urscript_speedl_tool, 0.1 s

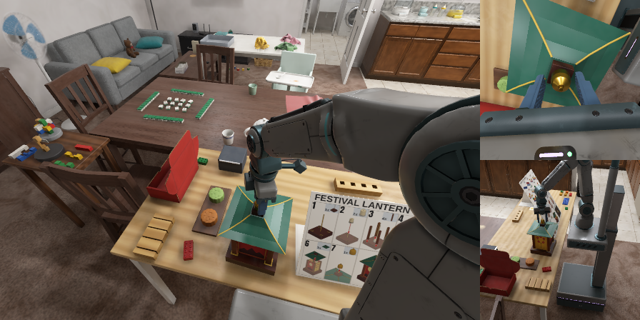R 56 507 353, -1 100 -2, 12 -1 -99, 45. Base. Camera 775, 0 69 72, 100 0 0

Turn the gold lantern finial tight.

speedl(in_tool([0.000, 0.001, -0.004, 0.03, 0.00, -2.19]), a=5)
rq_move(150)
set_base([0.000, 0.000, 0.00])
